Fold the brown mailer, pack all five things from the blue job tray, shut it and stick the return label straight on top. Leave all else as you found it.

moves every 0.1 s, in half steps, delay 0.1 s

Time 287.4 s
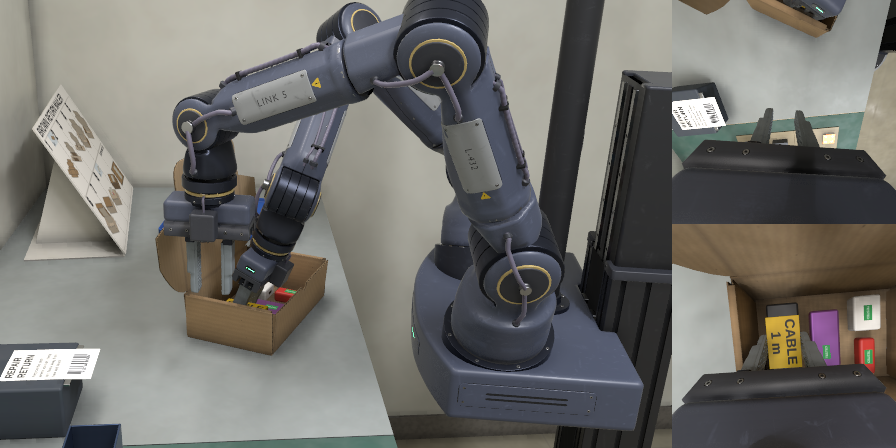C521 R469653532464593512532500595047e511546580 L466620483500600500600500493031e534530457

R503500501
hold
hold
R501498502
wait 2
R503470501
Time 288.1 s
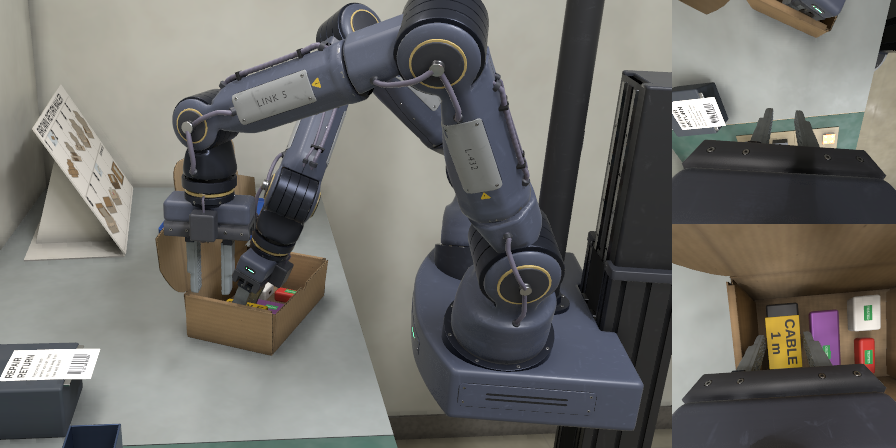C521 R469653532464593512532500595054e511547579 L466620483500600500600500493031e534530457

R503438501
R503406501
R503400501
R503428501
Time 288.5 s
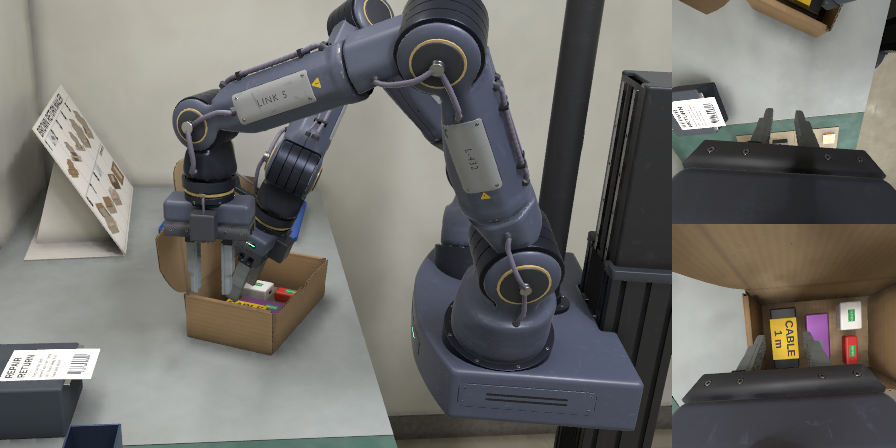C521 R470640532464593512532500595054e516542583 L466620483500600500600500493031e534530457

hold
R501498502
hold
B499501499
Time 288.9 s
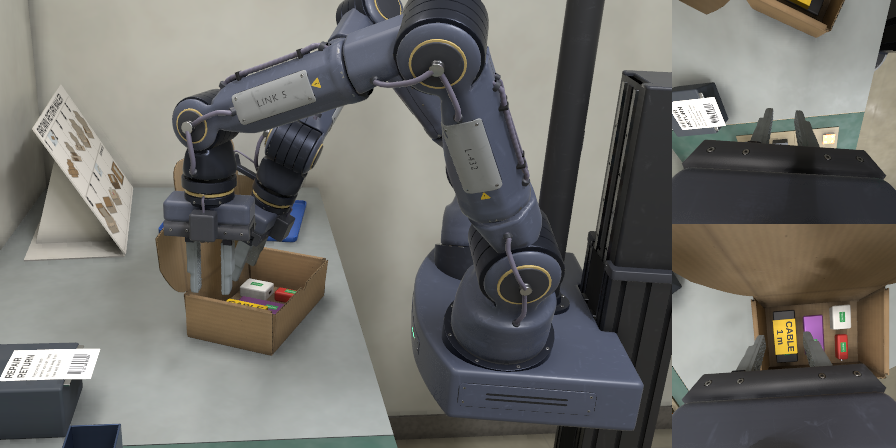C521 R470634532464593512532500595054e519538585 L466620483500600500600500493031e534530457

B495506490
B486517474
B477529456
B470538443
